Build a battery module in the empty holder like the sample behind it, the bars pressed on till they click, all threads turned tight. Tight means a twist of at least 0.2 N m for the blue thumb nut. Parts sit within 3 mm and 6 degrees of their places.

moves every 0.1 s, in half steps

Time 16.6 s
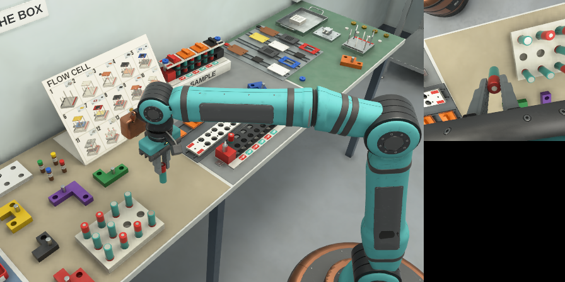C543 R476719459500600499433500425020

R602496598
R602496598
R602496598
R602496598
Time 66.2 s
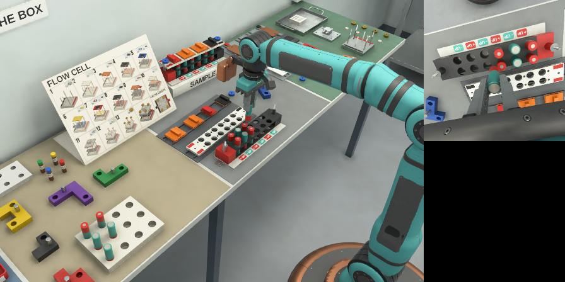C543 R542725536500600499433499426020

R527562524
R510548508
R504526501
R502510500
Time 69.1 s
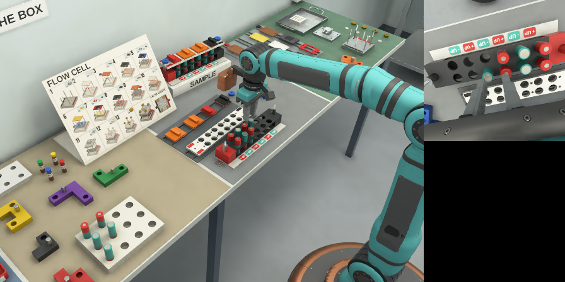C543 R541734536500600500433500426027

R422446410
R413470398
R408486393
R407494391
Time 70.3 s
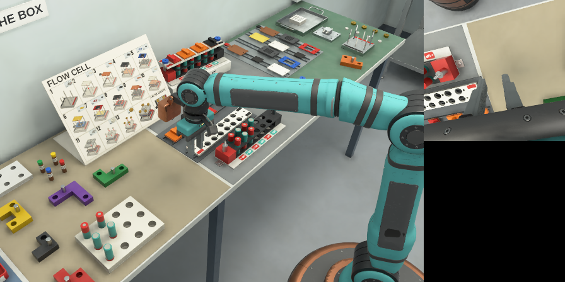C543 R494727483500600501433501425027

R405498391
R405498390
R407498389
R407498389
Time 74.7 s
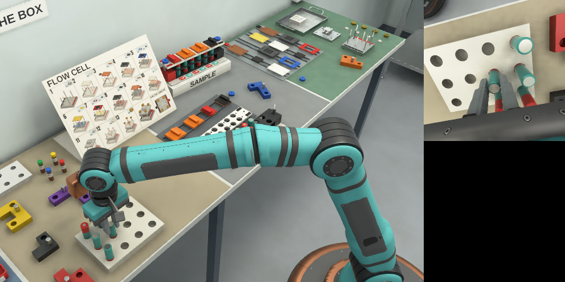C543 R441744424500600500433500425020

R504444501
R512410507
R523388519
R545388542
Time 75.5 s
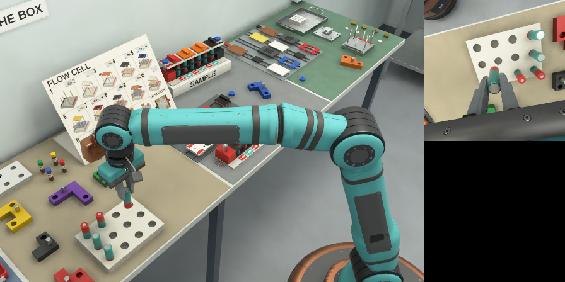C543 R454720437500600500433500425020

R603490602
R603496602
R603496602
R603496602
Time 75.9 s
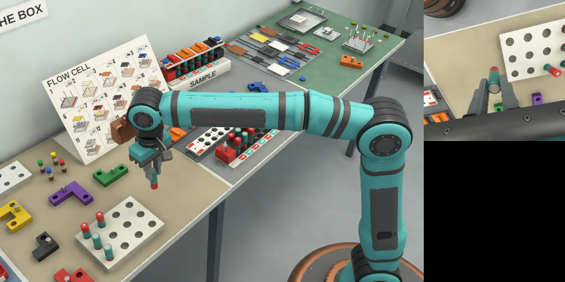C543 R470719454500600499433500425020

R603496602
R603496602
R603496602
R603496602
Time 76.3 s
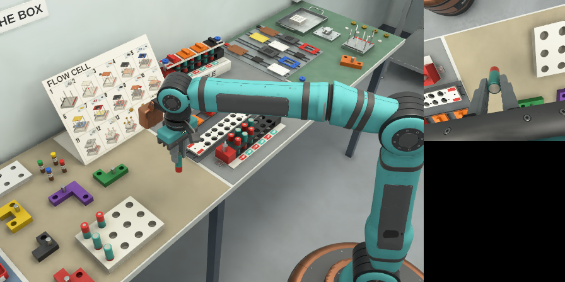C543 R487719470500600499433500425020

R604496604
R604496604
R604498604
R605498602
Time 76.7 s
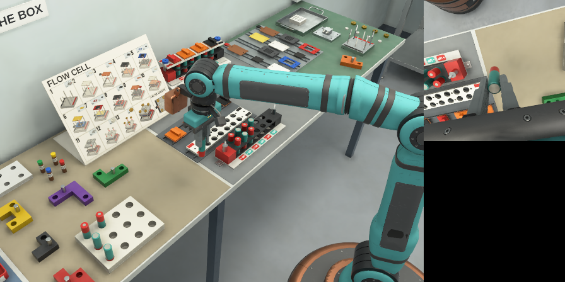C543 R503719487500600499433499425020

R603498602
R605496602
R603496602
R604496604
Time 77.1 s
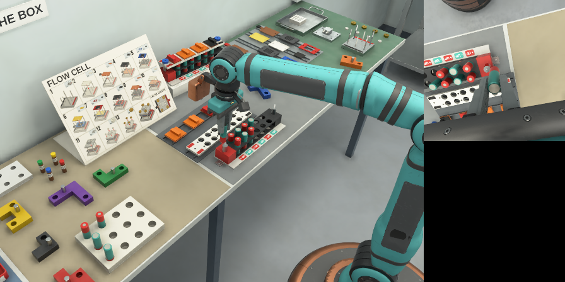C543 R520719504500600499433499425020

R604498604
R604500604
R603506602
R599522599
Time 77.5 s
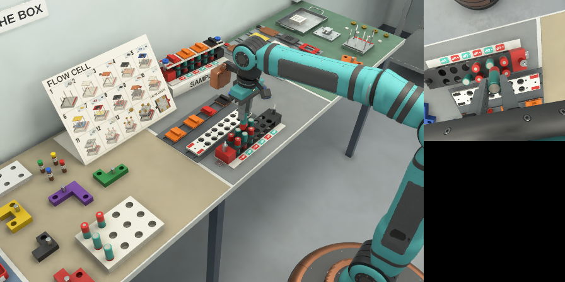C543 R537719520500600499433499425020

R590538591
R566558566
R538566538
R516556517
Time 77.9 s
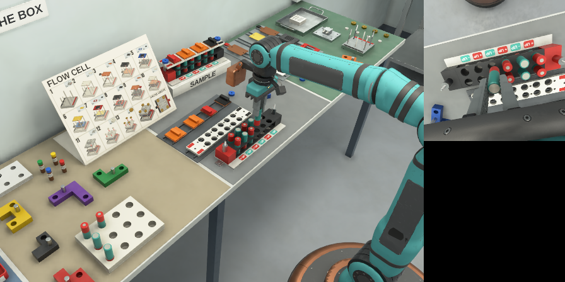C543 R549727532500600500433500425020

R505538505
hold
R501506498
hold
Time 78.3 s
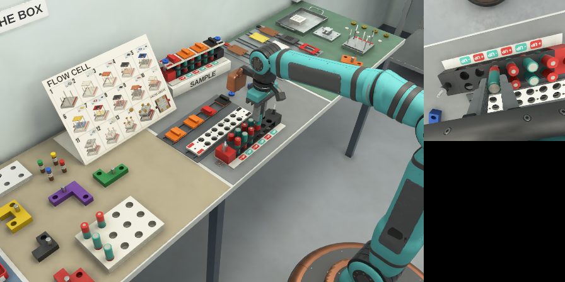C543 R549733533500600500433500425020

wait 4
R500498498
hold
hold
hold
R502502500
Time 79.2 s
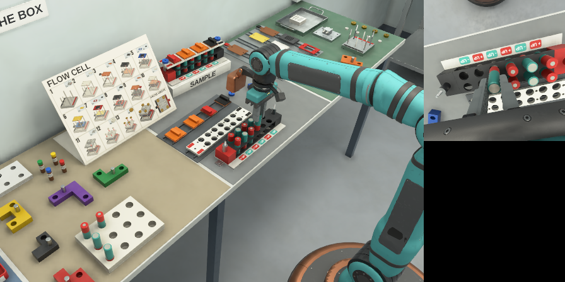C543 R549733533500600500433500425020

R502506500
R502510500
R502514500
R501530498
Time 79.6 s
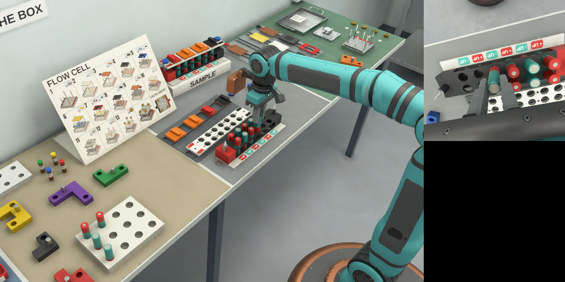C543 R549735533500600500433500425020

R501544498
R501550498
R502542500
R502526500
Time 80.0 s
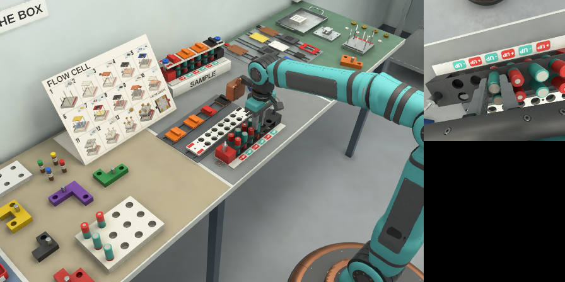C543 R549743533500600500433500425020

hold
hold
hold
R501500498500500502510
R501500498500500502507
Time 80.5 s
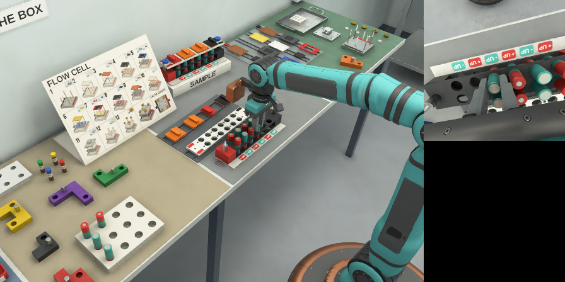C543 R549744533500600500433500425020

hold
R502498500500500500500
R502492500
R502472500
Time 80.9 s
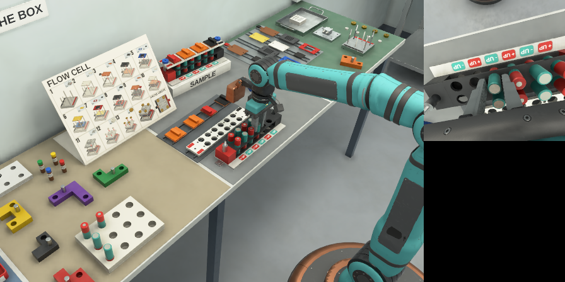C543 R549744533500600500433500425027

R497446497
R481422482
R460410463
R433424438
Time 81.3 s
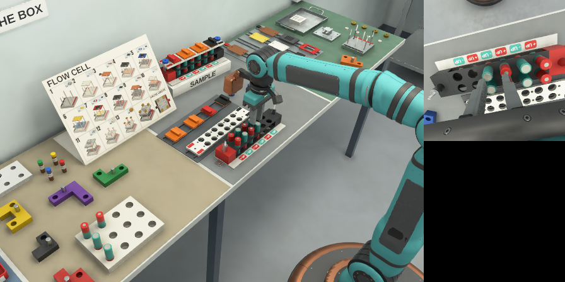C543 R545732530500600500433500425027

R412446421
R399472409
R392486405
R392494403
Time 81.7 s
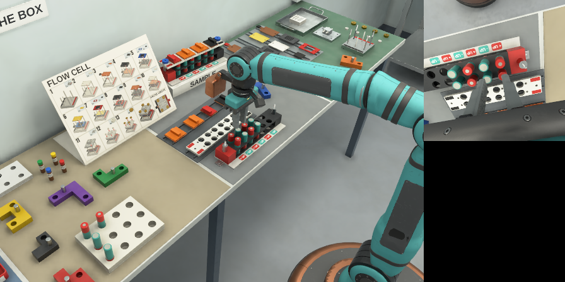C543 R529727516500600500433500425027

R391496401
R391498401
R391500401
R391498401
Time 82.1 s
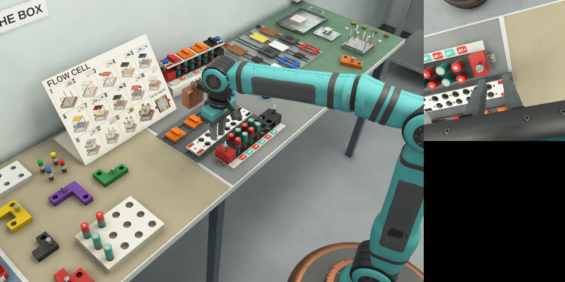C543 R513727502500600501433501425027

R392500403
R392498403
R392500403
R392498403
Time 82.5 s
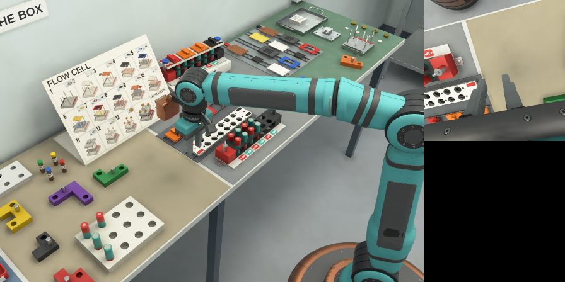C543 R493727485500600501433501425027

R392498403
R392498403
R392498403
R392498403
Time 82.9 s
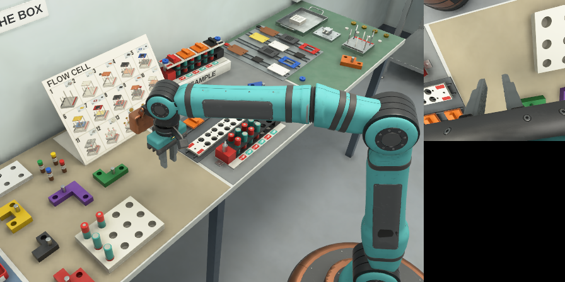C543 R477727471500600500433501425027

R394498403
R394498403
R394498403
R392498403
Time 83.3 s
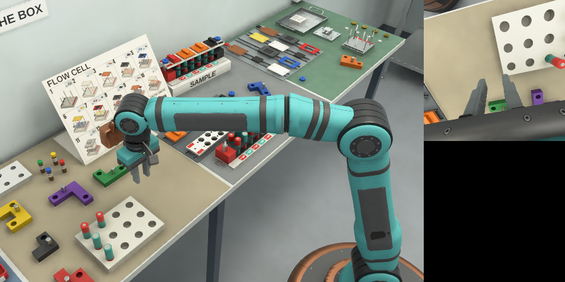C543 R457727454500600500433500425027

R392500403
R394504405
R397512408
R412522421
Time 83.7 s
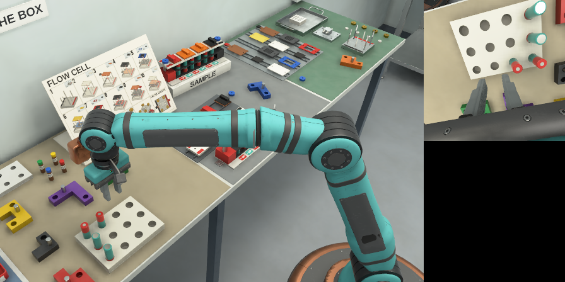C543 R439728439500600500433500425027

R433532438
R459530461
R483522480
R494512491
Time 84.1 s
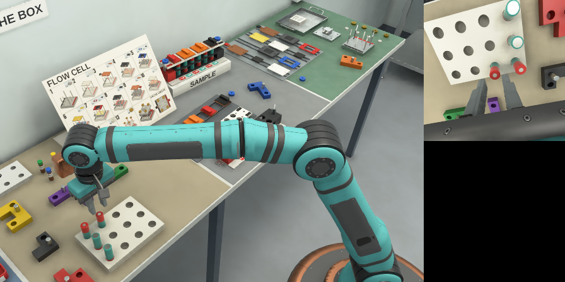C543 R432733432500600500433500425027

hold
hold
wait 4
R504496501
hold
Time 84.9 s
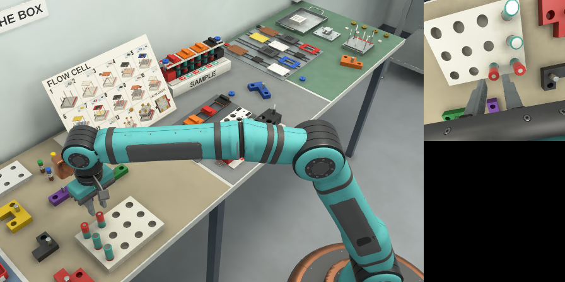C543 R432734432500600500433500425027

hold
R504496499
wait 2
R502518500
R502542500
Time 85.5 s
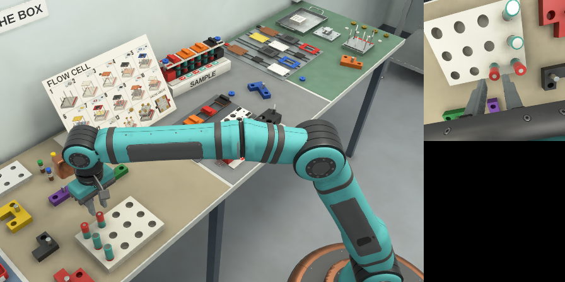C543 R432734432500600500433500425027

R502556500
R502554500
R504534499
hold
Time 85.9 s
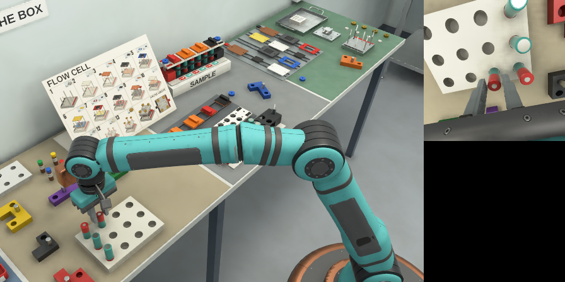C543 R432743432500600500433500425027

hold
hold
hold
R502498500500500500486
hold
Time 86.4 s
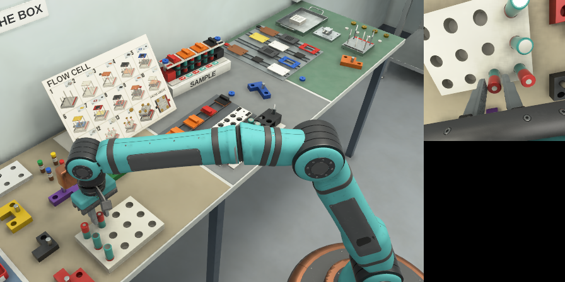C543 R432744432500600500433500425020

hold
hold
R502484500
R502460500500500500492
R509424504
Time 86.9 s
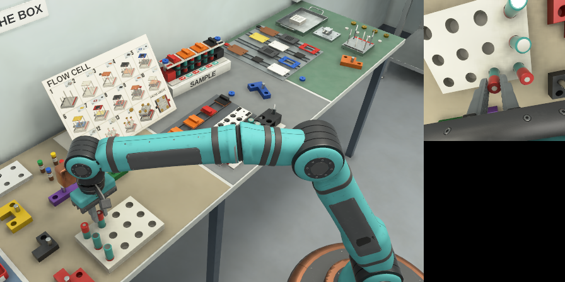C543 R432741432500600500433500425020

R518392514
R537382532
R561392555
R583418576
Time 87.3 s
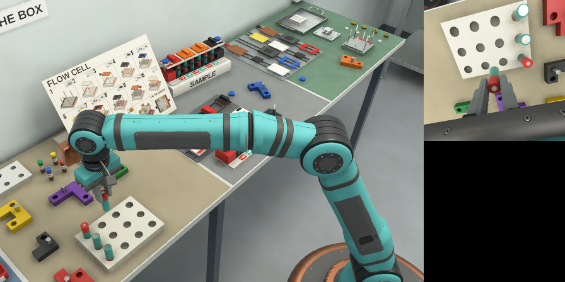C543 R438724438500600500433500425020

R599444593
R607468601
R610486605
R610494605
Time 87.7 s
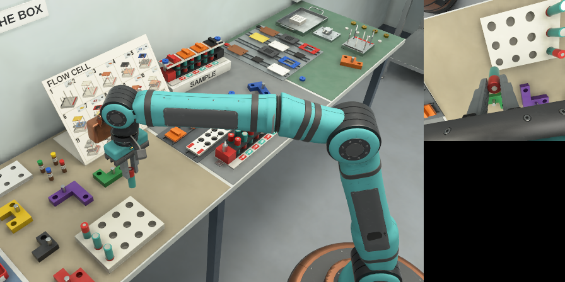C543 R455719454500600499433500425020

R612496604
R612496604
R612496604
R612496604
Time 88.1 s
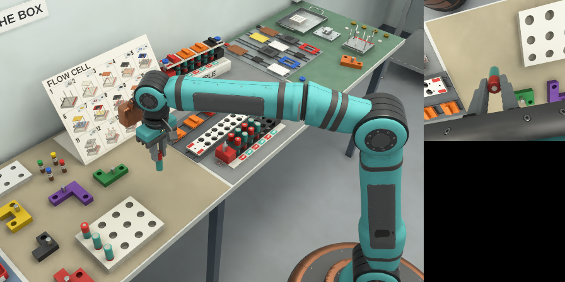C543 R472719471500600499433500425020

R612496604
R612496604
R610496605
R610496605
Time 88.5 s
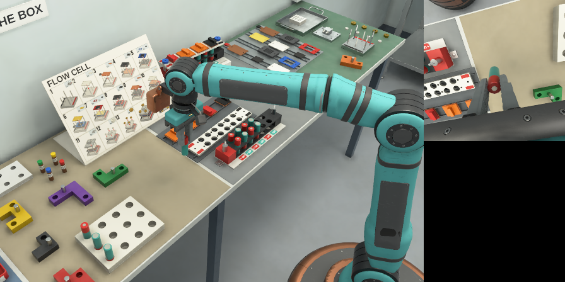C543 R490719488500600499433499425020

R611498607
R613496606
R613496606
R612496604
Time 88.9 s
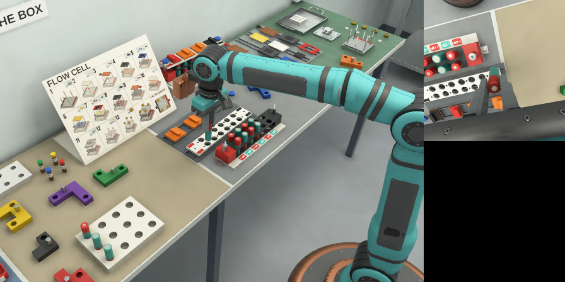C543 R508719505500600499433499425020

R610496605
R610498605
R611498607
R613498606
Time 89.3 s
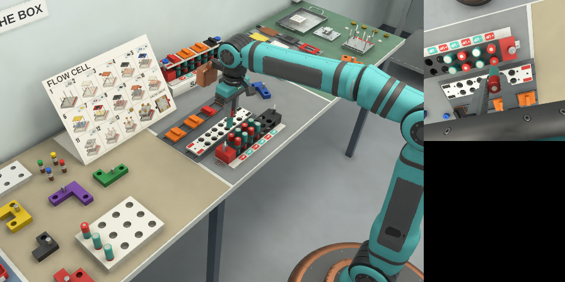C543 R526719522500600499433499425020

R612500604
R610510603
R607524601
R591544585
